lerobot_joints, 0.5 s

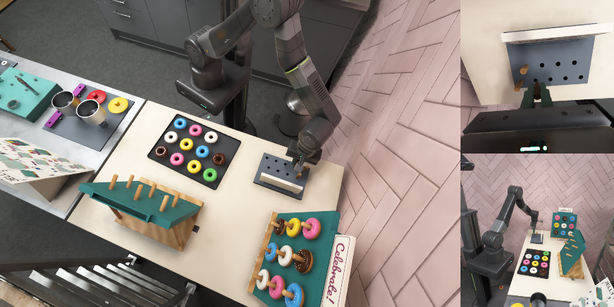R joints -84 51 76 1 52 67, 185 555 78, -1 1 -100, 27 -96 -2, 12. Torso joints 531. Base. Camera 597 552 888, -32 -26 -91, -60 80 -1
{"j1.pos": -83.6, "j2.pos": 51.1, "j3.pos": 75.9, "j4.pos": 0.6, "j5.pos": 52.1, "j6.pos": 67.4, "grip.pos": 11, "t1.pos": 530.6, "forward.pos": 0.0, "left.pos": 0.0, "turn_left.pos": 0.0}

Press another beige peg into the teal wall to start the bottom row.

{"j1.pos": -73.4, "j2.pos": 39.5, "j3.pos": 95.3, "j4.pos": 5.9, "j5.pos": 31.3, "j6.pos": 49.0, "grip.pos": 0, "t1.pos": 530.6, "forward.pos": -0.1, "left.pos": 0.0, "turn_left.pos": 0.0}
